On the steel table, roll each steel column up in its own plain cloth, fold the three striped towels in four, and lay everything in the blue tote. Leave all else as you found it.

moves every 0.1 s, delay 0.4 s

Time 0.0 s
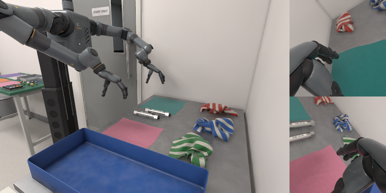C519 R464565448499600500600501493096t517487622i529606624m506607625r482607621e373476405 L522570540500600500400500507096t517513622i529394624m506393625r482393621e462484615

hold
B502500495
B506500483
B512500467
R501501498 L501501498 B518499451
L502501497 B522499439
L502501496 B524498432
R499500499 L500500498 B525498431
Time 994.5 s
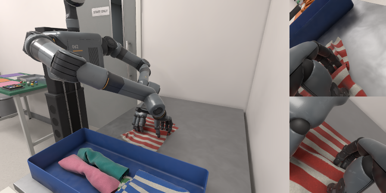C519 R525611431501600501552498585044t517518623i526579625m506578624r485578621e443518382 L497611447499600498552503586045t517484623i526422624m506423624r485423621e499542552

Rt502530494i499486499m500492499 Lt503471493i499515497m500507498
Rt502523494i499488498m500493499r500498500 Lt502477494i499513498m500507499r500503500
Rt501513496i499490498m500493499r500495500 Lt501489497m500507499r500505500
Rt500500501i500496500m500496500r501494500 Lt500501501i500503500m500504500r501506500
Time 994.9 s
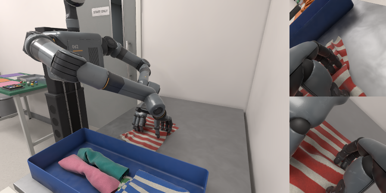C519 R525611430501600501552499585047t517515623i526578624m506579624r485575621e443518382 L497611447499600498552502586046t516485624i526421625m506423624r485425621e499542552

Rt499494503i500501501m500498501r501494500 Lt499506503i500500501m500502501r501506500
Rt499492503 Lt499506503
Rt499491503i500503501m500501501r500499500 Lt499507503i500498501m500499501r500501500
Rt499488503i500505501m500502501r500502500 Lt499510502i500496501m500497501r500496500
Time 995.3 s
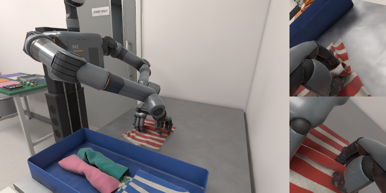C519 R525612431501600501552498585007t519544617i525564622m506570622r485572621e443519382 L497611447499600498552503586008t518458618i525435623m506432623r485429621e499542552

Rt499486503i501507502m500503502r500504500 Lt499512502i501494501m500496501r499494500
Rt499486503 Lt500512502i501494502
Rt499487502i500505501 Lt500510501i500494501
Rt500491502i500502501m500500501r500499499 Lt500506501i500498501m500502500r500501500
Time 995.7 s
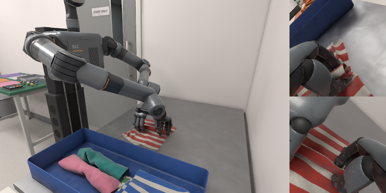C519 R525611431501600502552498585013t518536621i525564623m506568623r486567621e443519382 L497611447499600497552503586015t517465622i525436623m506433624r486435621e499542552

Ri500500501m500499501 Lt500504501m500502500
Rt500501500i500499500r500495500 Lt500496500i500502500m500501500r501506500
Rt501509499i500495499m500498499r500495500 Lt501488498i500506499m500502499
Rt501515497i499492498m500496499 Lt502481495i499510497m500504498
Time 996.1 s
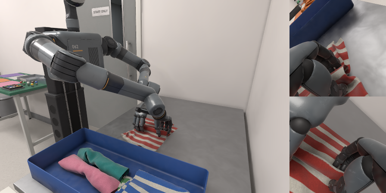C519 R525611431501600501552498585028t517526623i526570625m506570624r485570621e443519382 L497611447499600497552503586030t517476623i526430625m506430625r485429621e499542552

Rt502522494i499489497m500494498 Lt502476492i499514496m500506498r500502499
Rt502520493i499489497m500494498r500498500 Lm500506499r500502499
Rt501511496i499494498m500496499r500497500 Lt501491498r500502500
Rt500501500i500498500m500499500 Lt501497500i500504500m500502500r500503500
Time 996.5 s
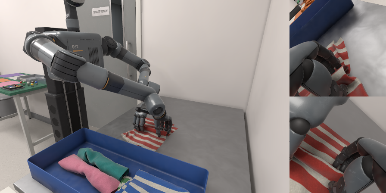C519 R525611430501600501552498585023t517528623i525568624m506568624r486565621e443519382 L497611447499600498552503586021t517470622i525433624m506432624r486435621e499542552

Rm500499501r500498500 Lt501497500i500505500m500502500
Rt500502500m500498501r500498500 Lt501498500r500503500
Rt500505499i500496499m500497500 Lt501495499i500506499m500503500r500503500
Rt501512496i499492498m500495499r500498500 Lt501492497i499507498m500504499
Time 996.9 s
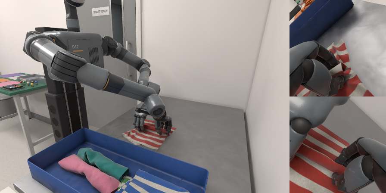C519 R525612430501600501552498585003t518542619i525560622m506563623r486563621e443519382 L497611447499600498552503586003t518457619i525439623m506437623r486437621e499542552

Rt501513495i499491498m500495499 Lt502489496i499509497m500505499r500502500
Rt501514494i499490497m500495499r500498500 Lt502486494i499511496m500506498r500502500
Ri499489496m500494498r500498500 Lt502485494
Rt502515494 Li499512496r500502500
hold
Rr500499500 Lt502485494m500506498
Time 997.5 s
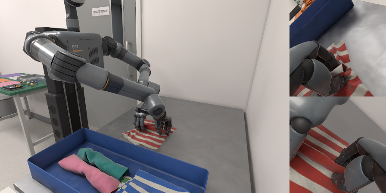C519 R525611430501600502552498585002t518542620i525560623m506562623r486560621e442519382 L497611447499600497552503586002t517458620i525440624m506439624r486441621e499542552

Ri499489496m500494498
Li499513496r500502499
Rr500499500 Lt502484493
Li499513495m500507497
Rt502515493 Li499513495r500502500
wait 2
R499499500t502515494 L500497501
R499492500t502514494 L500491501t502484494m500506498
R500487500r500499500 L501486500t502485494m500506498
R500484499 L500483500
R499483500e499487496 L499483499r500502499
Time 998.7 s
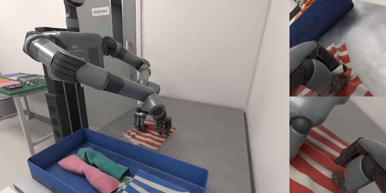C519 R525611430501600501552498585001t518543620i525560623m506560623r486558621e443519382 L497611447499600497552503585001t517458621i525440624m506440624r487443622e499542552

R500483500e500486497 L499483499
R500483500 L500483500
R500483500500499499500t501514495i499489497 L500483500
R500482500 L499482499499500499500r500501500
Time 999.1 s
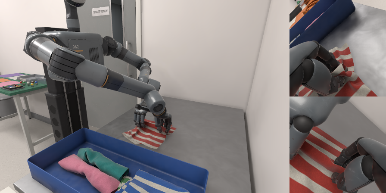C519 R525606430501600501552498585001t518543620i525560624m506560623r487557621e442514380 L497604447499600498552503586001t517458621i525440624m506440624r487444621e501539554

R499482500 L499481499
R499481500499500500500t502515494i499488496m500494498r500498500 L499481500
R499481499499499499500 L499481499499499500500
R499482499 L499481499i499513496
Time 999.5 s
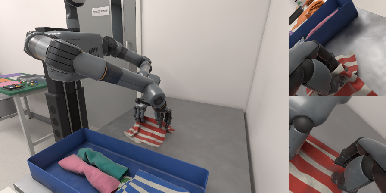C519 R525599430502600501552498586001t518543621i525560624m506560623r487557621e441510379 L497598447499600498552503586001t517458621i525440624m506440624r487444621e501537554

R500481499499500499500i499487495m500493498r500498499e498486498 L499481499499500499500
R500482499e499485499 L499482499
R499483499 L499483499499499499500i499513495m500507497
R498484499499499499500t502516493 L498483498r500502499
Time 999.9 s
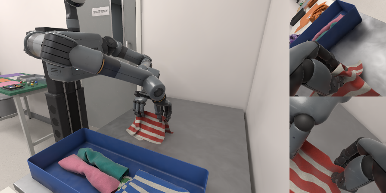C519 R524590430503600500551498586001t518543621i525560624m506560624r487556622e439504376 L497589447500600496551503586001t517458621i525440624m506440624r487444621e503533556

R499483498 L498483497499499500500t502484494e503491500
R498484496499499499500 L497484496499499499500
R498484496499499499500 L497485495498499499500
R497485495498499499500 L497485494t502484493r500502500
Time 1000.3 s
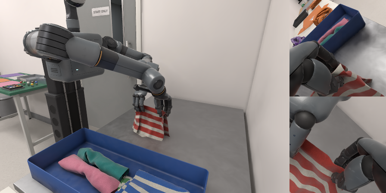C519 R524582430504600499551498586001t518542621i525560624m506559624r487555621e438499375 L497581446501600495550504586001t517458621i525441625m506441624r487444621e504531556

R497485494498499499500 L497484494498500499500i499514495
R497486494499499498500r500499500 L496485493498499499500
R496486493499499498500 L495486492t502484493
R496486493499499499500 L495486491499499499500
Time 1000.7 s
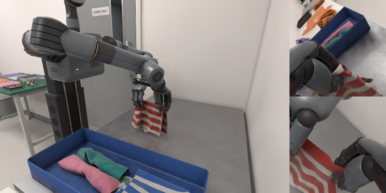C519 R524575428506600498549499587001t518542621i525560624m506559625r487555621e435495373 L496574444502600493549505587001t517458622i525440625m506441624r487444621e505528556

R497487492499499499500e495491498 L496487492498499499500
R498493495 L497492495
hold
hold
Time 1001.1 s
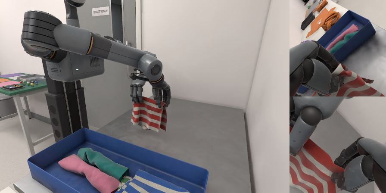C519 R522570426508600496548500588001t518542621i525560624m506559625r487555621e433492372 L494568441503600491548506587001t517458621i525440625m506441624r487445622e506527554

hold
hold
hold
hold
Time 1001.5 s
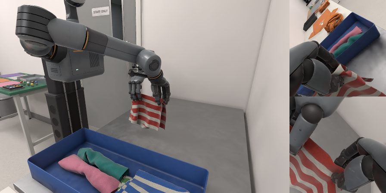C519 R521566424509599495547500588001t518542621i525560624m506559625r487555621e431490371 L493565439504599490548507588001t517458621i525440625m506441624r487445622e507527552

hold
hold
hold
hold
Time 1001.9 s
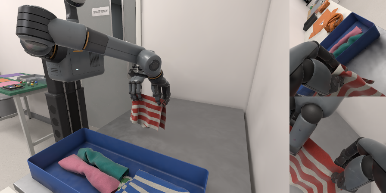C519 R521566424509599495547500588001t518542621i525560624m506559625r487555621e431490371 L493565439504599489548507588001t517458621i525440625m506441624r487445622e507527552

hold
hold
hold
hold
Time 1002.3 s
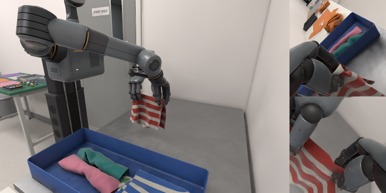C519 R521566424509599495547500588001t518542621i525560624m506559625r487555621e431490371 L493565439504599489548507588001t517458621i525440625m506441624r487445622e507527552

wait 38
R500480500t502517492i499486495m500493497 L499480500t502482492i499515494m500507497
R500461500t502518492 L499461500m500508497
R499453500 L499453501t502481492
R499453500499500500500t502519492e494480502 L499453501
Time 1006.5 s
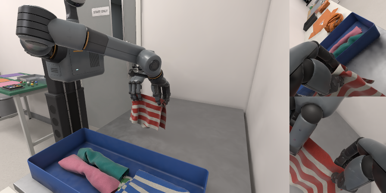C519 R521566424509599495547500588001t518542621i525560624m506559625r487555621e431490371 L493565439504599489548507588001t517458621i525440625m506441624r487445622e507527552

R500453501i499485495r500499500e494479503 L500453500i499516494
R501460500m500492497e496484503 L500461500r500502499
R501492500e500497501 L500493500
R500527500t502520491r500498500e504510499 L500527500t503481491
